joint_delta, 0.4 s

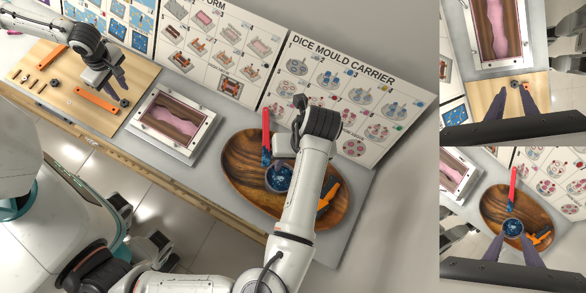R joints 129 47 -126 77 -64 91 -17, 515 -363 212, 0 0 -100, 63 -78 0, 45. L joints 111 48 -110 116 101 -80 -16, 409 201 98, 1 0 -100, -98 -17 -1, 36. Torso joints 381. Base. Camera 238 -361 962, 25 21 -94, 64 -77 0

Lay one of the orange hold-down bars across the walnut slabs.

R500500500500499500500500 L535703452624453468433500 B500500500
